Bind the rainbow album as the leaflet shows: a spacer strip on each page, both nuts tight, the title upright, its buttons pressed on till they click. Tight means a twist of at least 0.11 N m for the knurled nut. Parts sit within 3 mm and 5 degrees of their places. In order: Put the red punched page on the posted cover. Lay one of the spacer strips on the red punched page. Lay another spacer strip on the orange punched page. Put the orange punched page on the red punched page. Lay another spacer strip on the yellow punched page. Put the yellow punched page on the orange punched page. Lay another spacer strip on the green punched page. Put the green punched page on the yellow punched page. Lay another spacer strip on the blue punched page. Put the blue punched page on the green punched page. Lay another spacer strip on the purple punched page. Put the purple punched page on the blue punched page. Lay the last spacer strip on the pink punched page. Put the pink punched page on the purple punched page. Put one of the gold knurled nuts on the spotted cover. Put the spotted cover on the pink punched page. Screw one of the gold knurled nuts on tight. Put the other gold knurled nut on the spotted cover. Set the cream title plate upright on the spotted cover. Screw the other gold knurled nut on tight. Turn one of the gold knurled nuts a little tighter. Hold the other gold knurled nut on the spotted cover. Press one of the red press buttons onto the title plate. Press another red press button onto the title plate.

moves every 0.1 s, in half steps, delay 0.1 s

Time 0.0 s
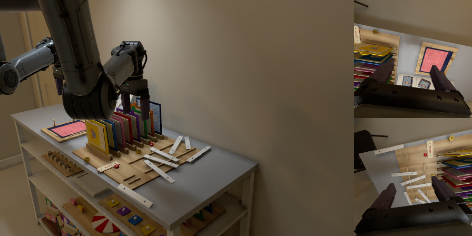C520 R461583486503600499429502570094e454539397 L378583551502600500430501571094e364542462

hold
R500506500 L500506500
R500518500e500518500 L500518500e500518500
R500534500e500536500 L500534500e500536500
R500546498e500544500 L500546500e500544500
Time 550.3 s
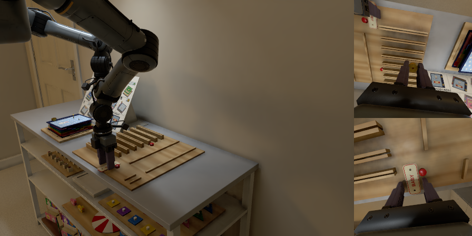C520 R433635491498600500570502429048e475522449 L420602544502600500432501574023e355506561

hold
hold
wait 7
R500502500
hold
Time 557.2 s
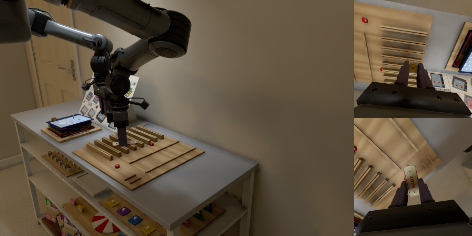C520 R454608481498600502515502401030e497511431 L420602544502600500432502574023e355506561

R548492478500532500500
R548490478500532500500
R546490480500532500500
R543490482500528500500
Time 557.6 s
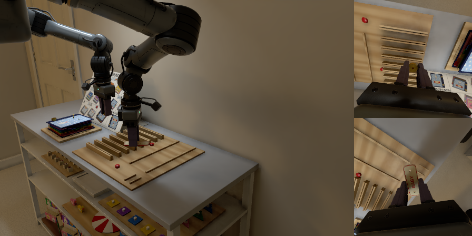C520 R464605476499600502490502401030e502508422 L421602544502600500432502573023e355506561

R535492485500522500500
R525494488500518500500
R517496492500512500500
R512498495500508500500
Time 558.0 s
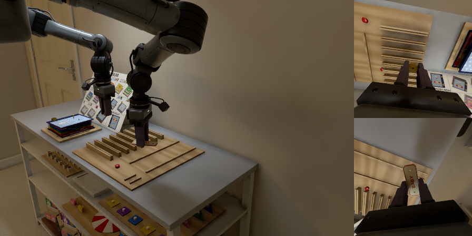C520 R470604474499600503476502403030e504507417 L420602544502600500432502573023e355506561

hold
hold
hold
R500500500
hold
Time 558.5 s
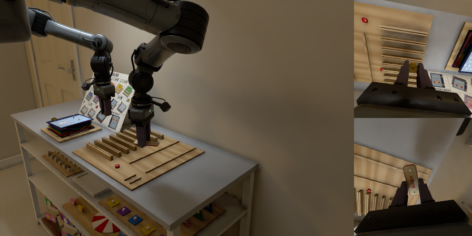C520 R471604473499600503474502403030e504506416 L420602544502600500432502573023e355506561

B500504500
B500512500
B500521500
B500530500
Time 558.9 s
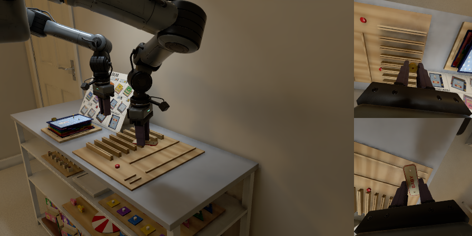C520 R467604476499600503474502403030e500506419 L417602547502600500432501574023e352506565

B500538500
B500544500
B500550500
B500556500
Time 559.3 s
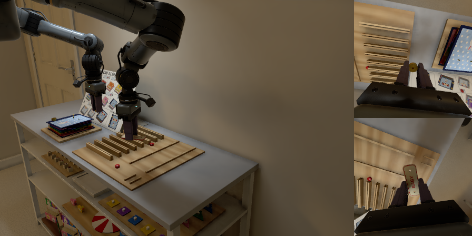C520 R456604488499600503474502403030e491506429 L406602559502600500432501573023e342506574

B500560500
B500564500
B500566500
B500568500
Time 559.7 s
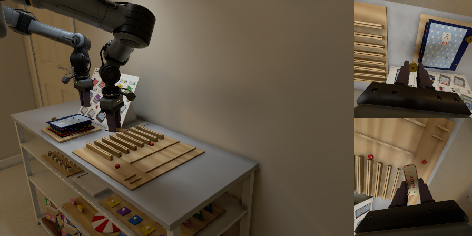C520 R433604510499600503474502403030e466506453 L383602581502600500432501573023e318506598

B501568500
B501567500
B500565500
B500562500
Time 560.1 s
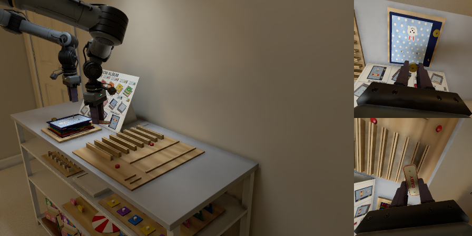C520 R412604532499600503474502403030e445506474 L362602603502600500432502573023e296506619

B500558500
B500553500
B500548500
B500541500
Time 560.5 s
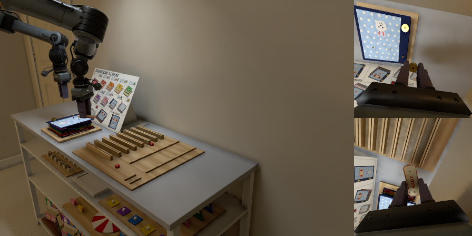C520 R394604549499600503474502403030e428506491 L344602620502600500432501573023e279506637

B500534500
B500526500
B500518500
B500509500
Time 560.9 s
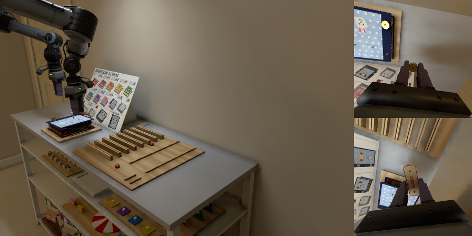C520 R385604558499600503474502403030e419506500 L335602629502600500432501573023e270506645

hold
hold
hold
hold
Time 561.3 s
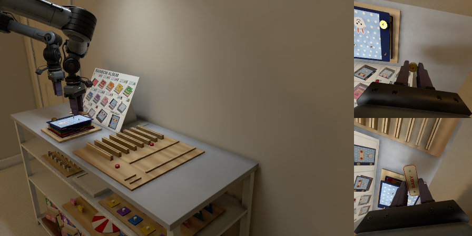C520 R386604557499600503474502403030e419506500 L335602628502600500432502574023e270506645

hold
hold
L517506488
L536512475500498500500
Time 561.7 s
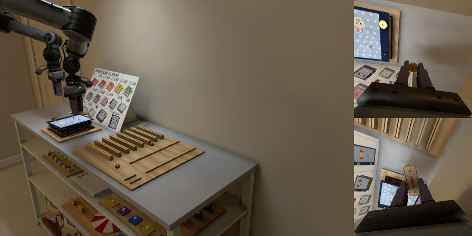C520 R385604558499600503474502403030e419506500 L336602628502600500432502573023e271506645

L547514464
L551516460500496500500
L553520459
L551522461500498500500
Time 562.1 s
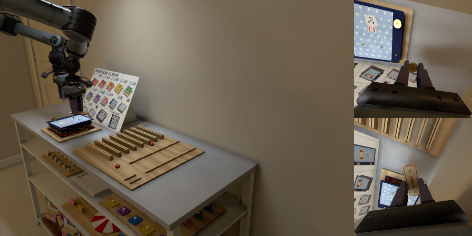C520 R385604558499600503474502403030e418506500 L348606619502600500430501572023e283510639

L543524466
L534526473
L524524480
L517520485
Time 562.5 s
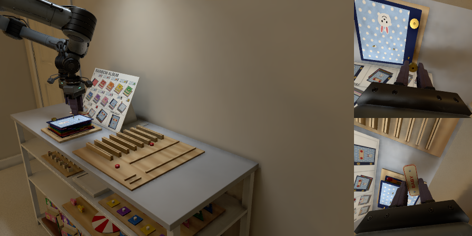C520 R385604558499600503474502403030e418506500 L356612613501600500430501571023e292514633

L509514489500498500500
L504508496
L502504498
hold
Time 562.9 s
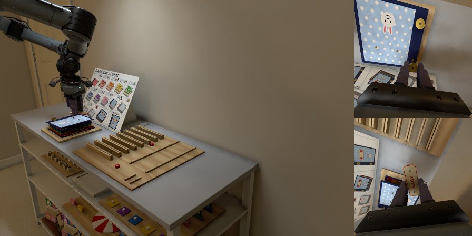C520 R385604558499600503474502403030e419506500 L357614612501600500429501571023e294515631

hold
hold
L502506502
L502514502e506500497
L502520502e506502496
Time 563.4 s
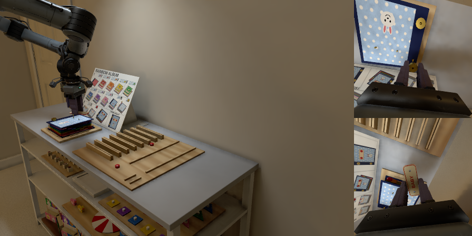C520 R385604558499600503474502403030e419507500 L357616612501600500429501571023e294516631

L502522502e503506494
L500522502
L500518502
L500512502
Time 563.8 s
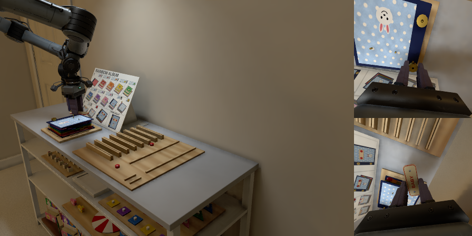C520 R385604558499600503474502403030e419507500 L358620612501600500429501571023e295517630

L500510500
L500508498
L500506498
L500504500
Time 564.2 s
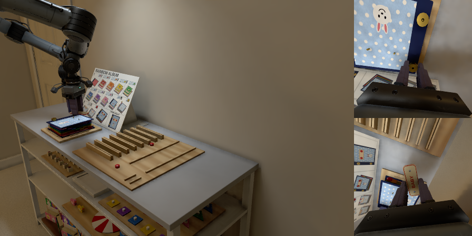C520 R385604558499600503474502403030e419507500 L358622612502600500429501571023e296518629

hold
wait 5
L500502500
hold
hold
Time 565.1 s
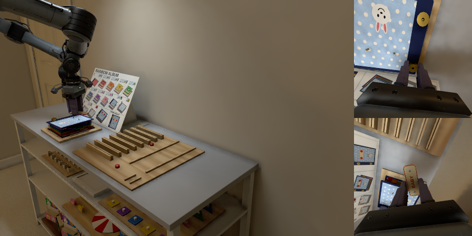C520 R385604558499600503474502403030e419507500 L358623612501600500429501571023e296518628

L500502500
hold
L500502500
L502502500
L502502500
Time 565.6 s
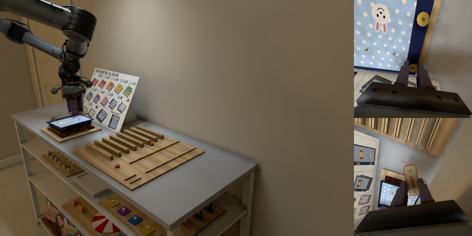C520 R385604558499600503474502403030e419507500 L358623612501600500429501571023e296518628

hold
L500502500
hold
L500502500
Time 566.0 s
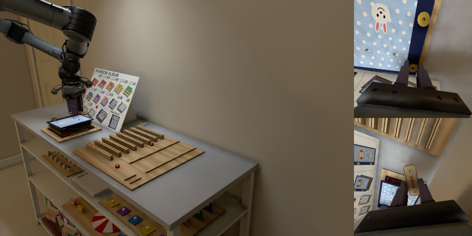C520 R385604558499600503474502403030e419507500 L358624612501600500429501571023e296519628

L500500500
L502500500
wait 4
L502500500500512500500
L502500500500546500500
L502502500500578500500
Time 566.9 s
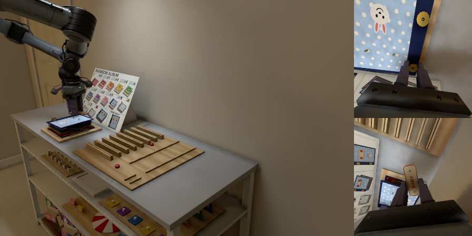C520 R385604558499600503474502403030e419507500 L358624612501600500432501573023e296518628

L502502500500590500500
L502502500500590498500
L502502500500590498500
L502502500500590500500
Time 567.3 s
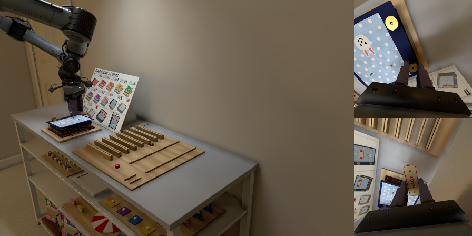C520 R385604558499600503474502403030e419507500 L358624613501600498498502600023e299513629

L502500498500590500500
L502502498500590500500
L502502498500592500500
L502502498500592500500
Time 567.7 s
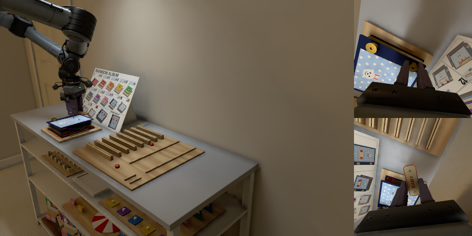C520 R385604558499600503474502403030e419507500 L359624613500600498556502583023e302510629

L502502498500590500500
L502500498500590498500
L502502498500590498500
L500502498500590500500
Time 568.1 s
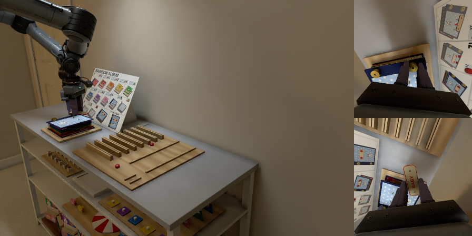C520 R385604558499600503474502403030e419507500 L359624613499600499596501527023e306504629

L500502498500590500500
L500502498500590500500
L500502498500590500500
L500502498500590500500
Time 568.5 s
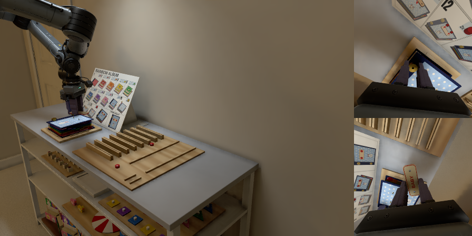C520 R385604558499600503474502403030e419507500 L360624612498600500587501451023e311498627

L500502498500590500500
L500502498500588500500
L500502498500588500500
L500502498500590500500
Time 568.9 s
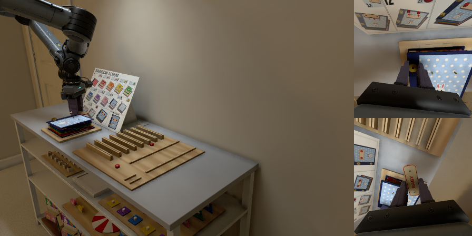C520 R385604558499600503474502403030e419507500 L360624611499600501536501407023e316493624

L500502500500590500500
L500500500500590500500
L498502500500590500500
L500502500500588500500
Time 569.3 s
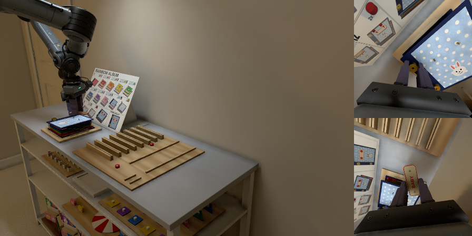C520 R385604558499600503474502403030e419507500 L359624611500600502467501406023e318490622

L500502500500588500500
L500500500500590500500
L500502500500590500500
L500502500500578500500
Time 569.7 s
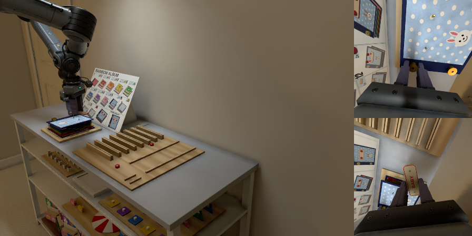C520 R385604558499600503474502403030e419507500 L359624611501600502414501449023e318490622

L500502500500544500500
hold
hold
L500502500500500500515
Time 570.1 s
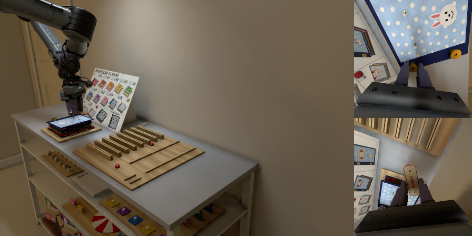C520 R385604558499600503474502403030e419507500 L358624611501600501403501475023e318490622

L500502500500500500510
hold
hold
hold
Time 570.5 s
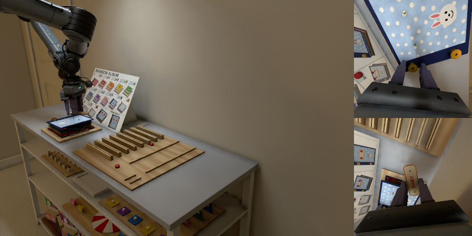C520 R385604558499600503474502403030e419507500 L358624611501600501403501475038e318490622

hold
L500500500500498500500e494504504
L500500500500468500500e474526522
L500500500500428500500e447556537
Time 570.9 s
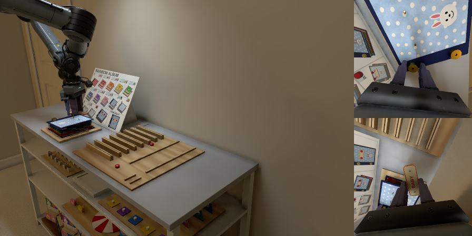C520 R385604558499600503474502403030e419507500 L358624611501600501404501471033e316493624

L498498500500408500500e437572536
L498498502500402500500e452558520
L498500502500402500500e469540509
L502500500500402500500e478532504
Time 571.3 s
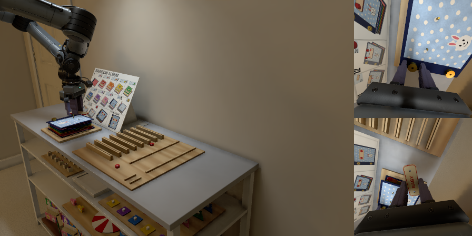C520 R385604558499600503474502403030e419506500 L359624611500600501446501416033e305505629

L500502500500402500500
L498500500500402500500
L500500500500402500500
L502500500500402500500
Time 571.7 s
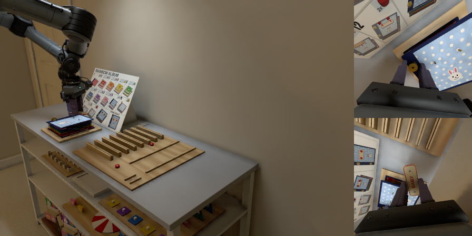C520 R385604558499600503474502403030e419507500 L359624611499600501520501402033e300512630

L502500500500402500500
L500500500500402502500
L500500500500402502500
L500500500502402500500
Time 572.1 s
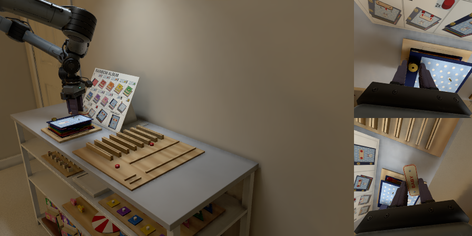C520 R385604558499600503474502403030e419507500 L360624612498600500576501435033e297517628

L500502500502402500500e490516495
L500502500500402500500e492514495
L502500500500402500500e489520491
L500500500500400500500
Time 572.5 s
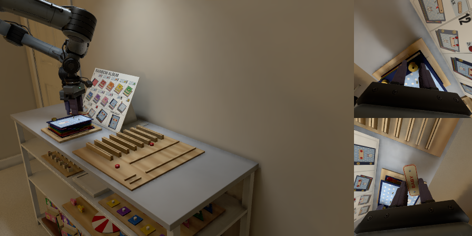C520 R385604558499600503474502403030e419507500 L360624613499600499599501515033e294523626

L500500498500402500500
L500502500500402500500
L500502500500402500500
L500500500500402500500
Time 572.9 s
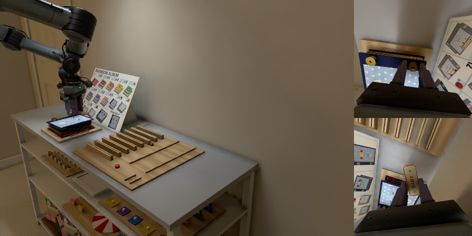C520 R385604558499600503474502403030e419507500 L359624613500600498560502580033e291528623

L500500500500402500500
L500500500500402500500
L500500500500402500500
L500500500500402500500
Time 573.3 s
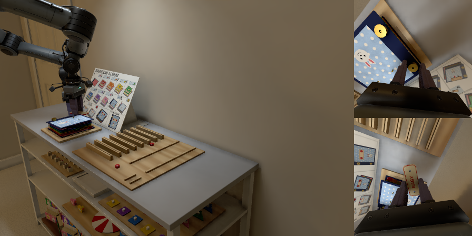C520 R385604558499600503474502403030e419507500 L358624613501600499489502599033e288534619

L500500500500432500500
L500500498500474500500
hold
L500500500500500500496
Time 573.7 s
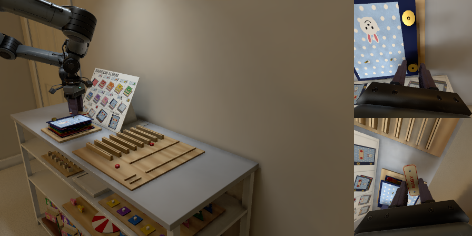C520 R385604558499600503474502403030e419507500 L358624612502600499450502587033e287536618

hold
hold
hold
L500500500500500500496
hold
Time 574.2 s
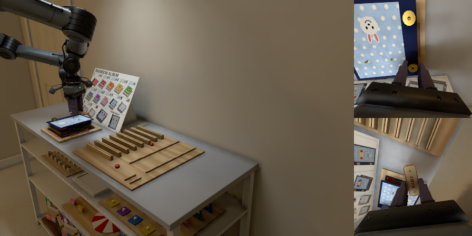C520 R385604558499600503474502403030e419507500 L358624612502600499450502587025e287536618

L500500500500500500496
hold
L500500500500500500496
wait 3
L502500500500544500500e507484511
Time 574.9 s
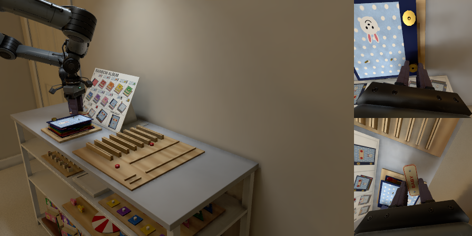C520 R385604558499600503474502403030e419507500 L358624612502600499450502587022e287536618

L502500500500588500500e512474521
L502500500500600500506
L500500498500600500500
L500500498500602500500
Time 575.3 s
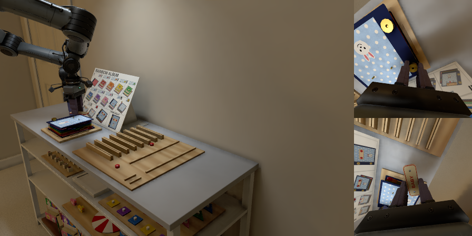C520 R385604558499600503474502403030e419507500 L358624613501600498501502600022e289532621

L500500498500602500500
L500500498500600500500
L502500498500600500500
L502500498500602500500
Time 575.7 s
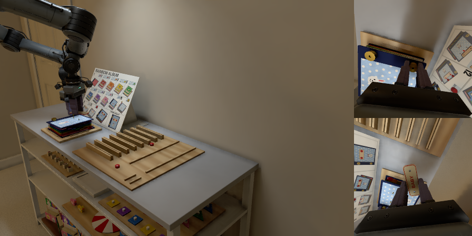C520 R385604558499600503474502403030e419507500 L359624613499600498578501563022e292525625

L500500498500602500500
L500500498500602500500
L500500498500602500500e519470510
L500500498500600500500e519468510
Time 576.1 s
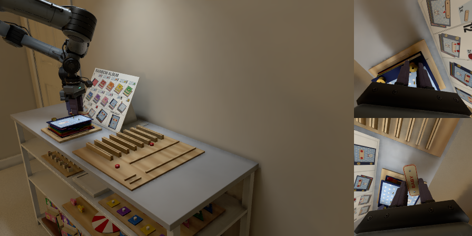C520 R385604558499600503474502403030e419507500 L360624612498600499599501489022e296519627

L500500498500600500500
L500500498500602500500
L500500498500602500500
L500500500500600500500
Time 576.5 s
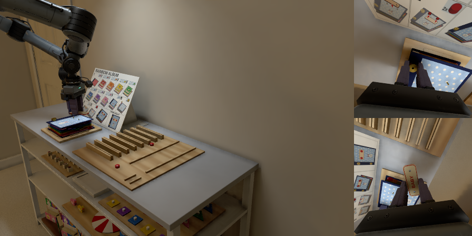C520 R385604558499600503474502403030e419507500 L360624612498600501563502422022e299513629

L500500500500600500500
L498500500500602500500
L498500502500602500500
L498500502500600500500
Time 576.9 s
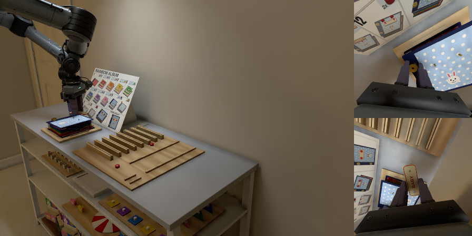C520 R385604558499600503474502403030e419507500 L359624611499600502489501401022e304507629

L500500502500600500500
L500500502500600500500e518480494
L500500502500594500500e506496497
L500500502502558500500e500504500
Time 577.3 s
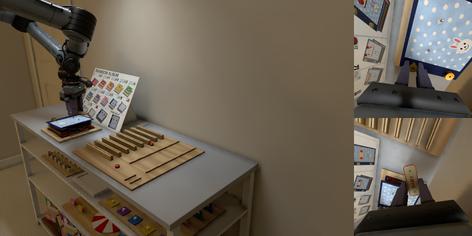C520 R385604558499600503474502403030e419506500 L358624611501600501423501437022e307503629

Le498504500
L500500502500502500500
hold
hold
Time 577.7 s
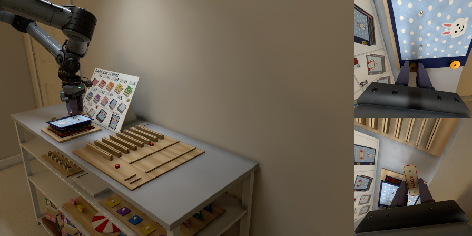C520 R385604558499600503474502403030e418506500 L358624611501600501413501450022e306503629

L500500502500500500515
L500500502500500500511
hold
hold
